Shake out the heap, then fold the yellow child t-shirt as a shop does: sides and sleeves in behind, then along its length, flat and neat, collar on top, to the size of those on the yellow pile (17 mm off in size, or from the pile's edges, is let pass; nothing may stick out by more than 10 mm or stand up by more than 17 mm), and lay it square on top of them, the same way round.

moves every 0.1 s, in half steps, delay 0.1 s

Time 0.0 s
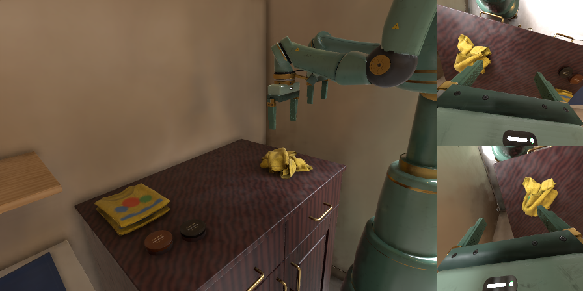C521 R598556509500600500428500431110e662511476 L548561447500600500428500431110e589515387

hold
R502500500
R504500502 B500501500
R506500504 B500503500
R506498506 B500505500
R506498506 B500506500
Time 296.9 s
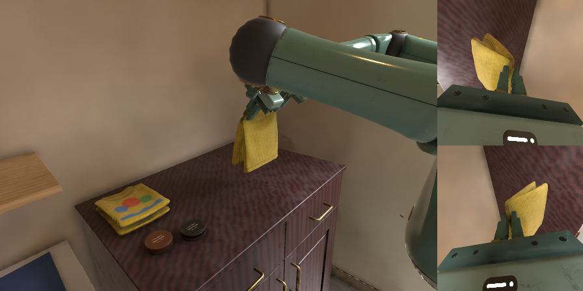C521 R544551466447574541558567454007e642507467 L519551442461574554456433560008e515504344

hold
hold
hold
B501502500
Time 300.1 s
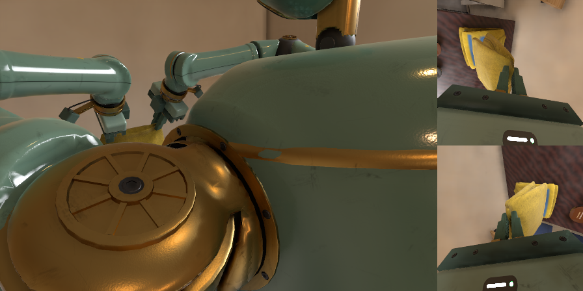C521 R449551430447574542558567454007e546507430 L423551406461574555457433560008e418504308

hold
hold
hold
hold
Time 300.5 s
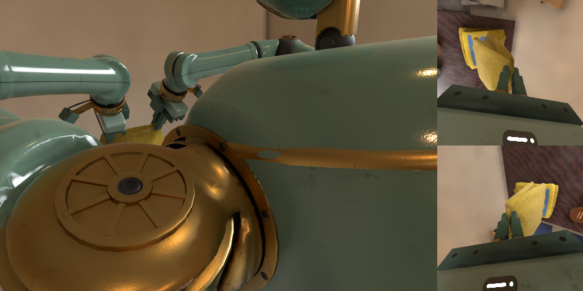C521 R449551430447574542558567454007e546507430 L423551406461574555457433560008e418504308

hold
hold
hold
hold
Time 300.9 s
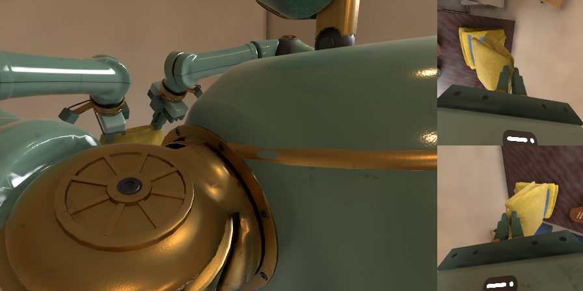C521 R449551430447574542558567454007e546507430 L423551406461574555457433560008e418504308

hold
hold
R498500502 L498500502
R482502514502500504500 L482502514504500504500
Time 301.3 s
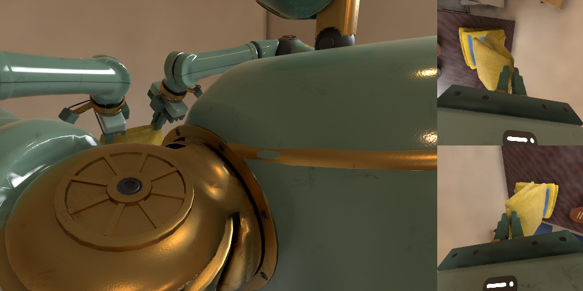C521 R448551430447574542558567454007e546507430 L423551406461574555457433560008e418504308

R463504529506498508500 L465504529508500506500
R453506537508498510500 L453506537510500506500
R451506537508498510500 L451504537510502506500
R453504537508498510500 L453504537510502508500
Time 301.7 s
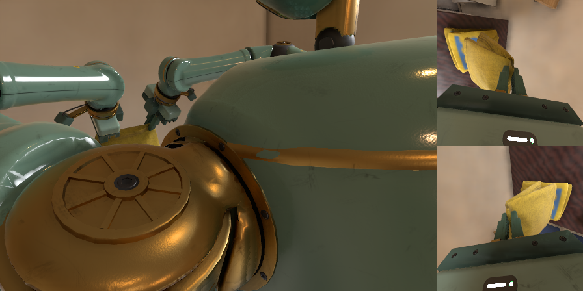C521 R441552436444570544555571457007e543510430 L415552412459570558459429557008e418508310

R453502537508498512500 L453504537510500508500
R453504537508498512500 L453504537510500508500
R453504537508498512500 L453504537512500508500
R457506539508498510500 L459506537512502508500
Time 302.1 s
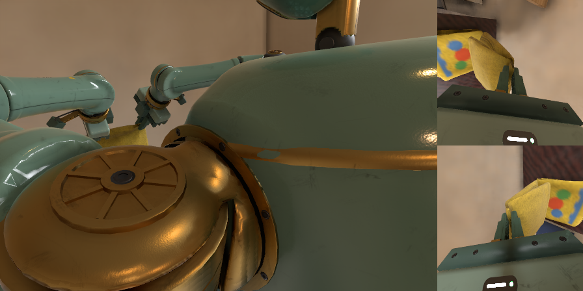C521 R431554444439564546551577461007e537515428 L405554420456564563463423552008e418513313

R461508537508498510500 L461508537512502508500
R463510537508500512500 L463508539510500508500
R463510537508500512500 L465510539510500508500
R465510539508498512500e476518487 L465510539512502508500e513520526
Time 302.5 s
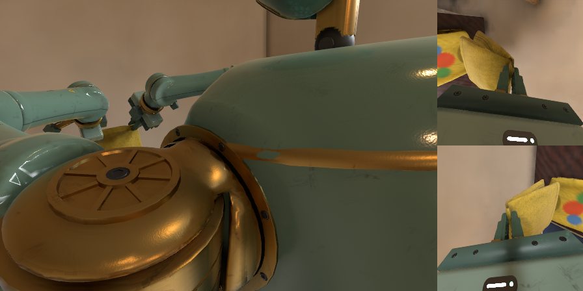C521 R422556452434557549545582466007e532521426 L397556428453557567468418547008e419519318

R465510539508498512500 L463510537512502508500
R463508537508498512500 L463508537512502508500
R465508535508500510500 L467508535510502508500
R479506523 L479506523
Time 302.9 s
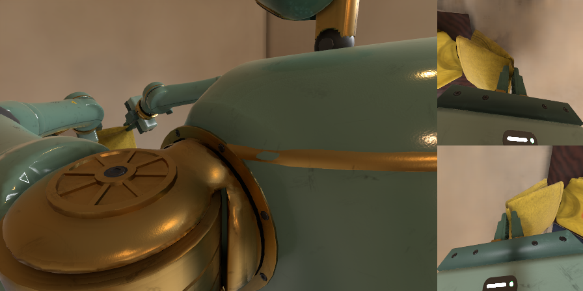C521 R415558460430549551540587471007e526525423 L389558436451549572472413541008e422523324

L494500508504500502500
hold
R502496498
L500498498
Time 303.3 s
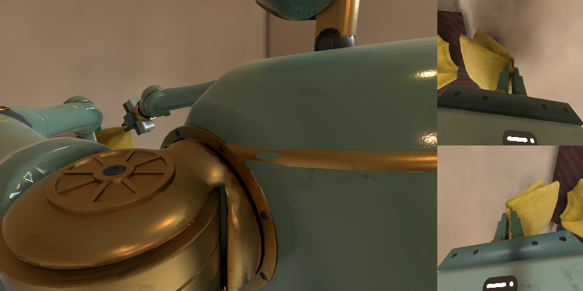C521 R413559462429547552538588472007e523527420 L388559438451547573474412539008e424526326

hold
hold
L500498500
hold
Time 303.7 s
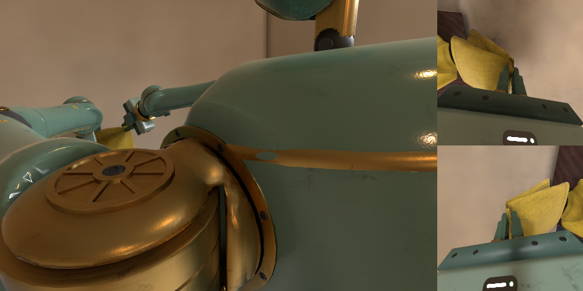C521 R413559462429547552538588472007e523527420 L387559438451547573474412539008e424526326

hold
hold
hold
hold
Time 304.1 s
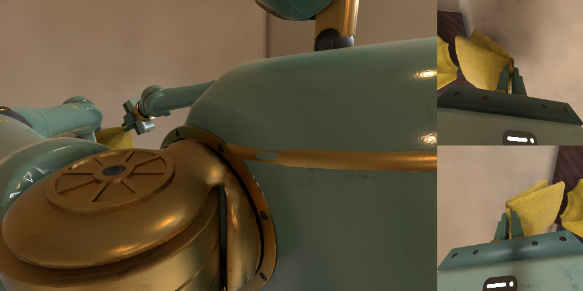C521 R413559462429547552538588472007e523527420 L387559438451547573474412539008e424526326

hold
hold
hold
hold
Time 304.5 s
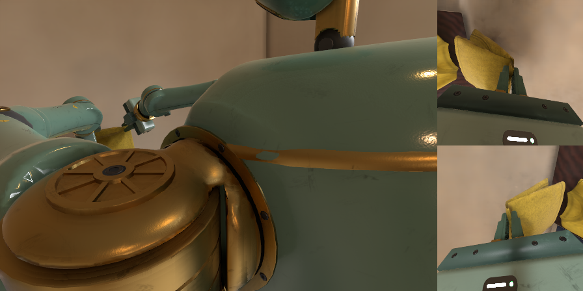C521 R413559462429547552538588472007e523527420 L387559438451547573474412539008e424526326

hold
hold
hold
hold
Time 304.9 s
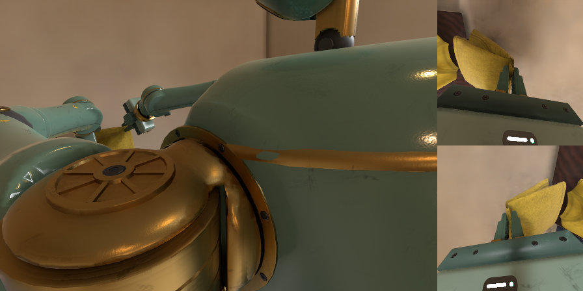C521 R413559462429547552538588472007e523527420 L387559438451547573474412539008e424526326

hold
hold
hold
hold
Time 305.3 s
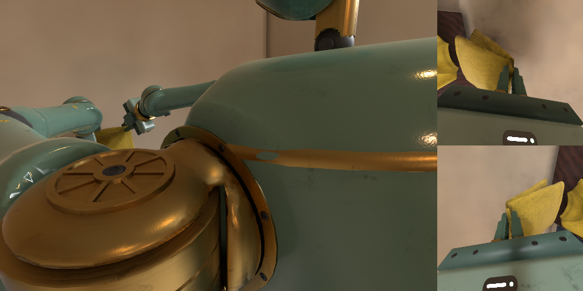C521 R413559462429547552538588472007e523527420 L387559438451547573474412539008e424526326

hold
hold
hold
hold
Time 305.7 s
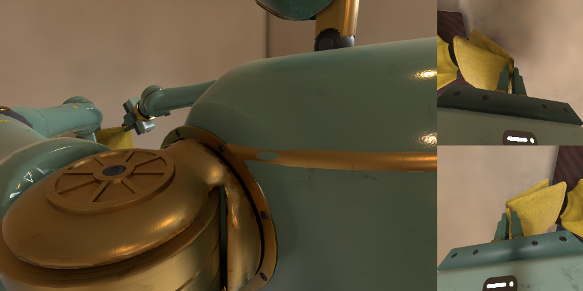C521 R413559462429547552538588472007e523527420 L387559438451547573474412539008e424526326

hold
hold
hold
R498512502502498504500 L498512502502500502500
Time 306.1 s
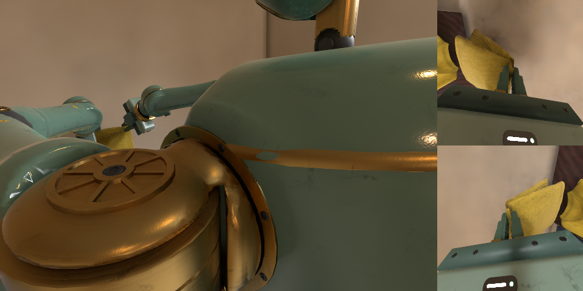C521 R413559462429547552538588472007e523527420 L387559438451547573474412539008e424526326

R496526504 L496528504
R496536506504500504500 L496536506504500504500
R496534504504500504500 L496534506
R498530502 L498530500504500502500
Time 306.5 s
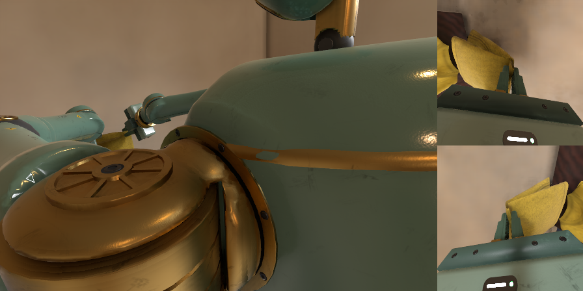C521 R412565463428545553536589474007e522531420 L386564439450545574475411537008e425529327

R502526498 L502526498
R504524496 L502524496
R502524496 L502522498
R502514498 L502514498
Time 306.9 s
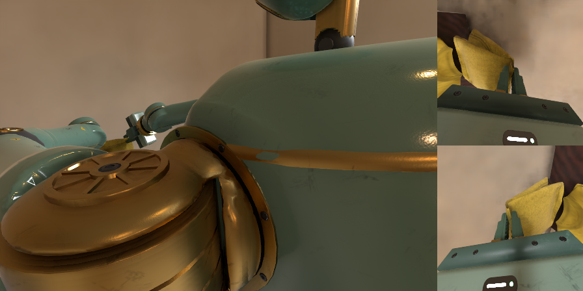C521 R412571463427544553536590475007e522535419 L386570439450544575476410536008e425533327

hold
hold
hold
hold
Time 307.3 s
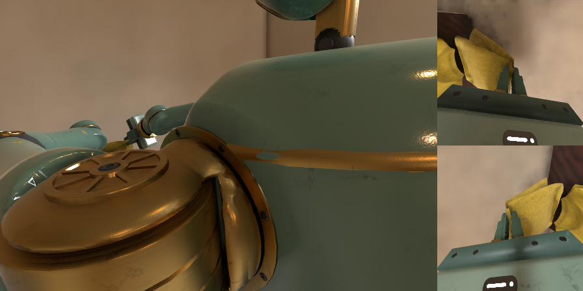C521 R412572463427544553536590474007e522536419 L386572439450544575476410536008e425535327

hold
L502496498
hold
hold
